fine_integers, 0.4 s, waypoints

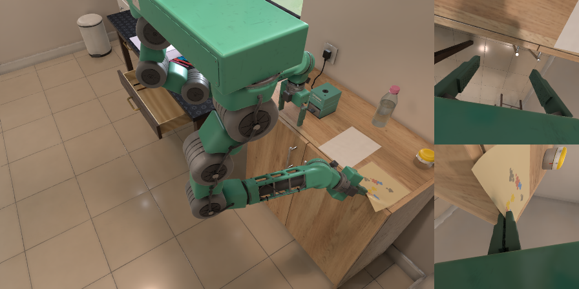R 434 -386 814, 74 -37 -57, 61 0 79, 2. L 402 0 908, 0 0 -100, 0 -100 0, 104. Base. Camera -309 -656 1752, 33 59 -74, 85 -52 -4
43365,-38647,81420,17014,14100,4631,157,40220,14,90800,31414,0,-7,10400,0,0,0

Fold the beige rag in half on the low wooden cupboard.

46811,-38667,84863,18677,16950,1166,42,40292,-8,90823,31413,-1,2,10400,0,25,2
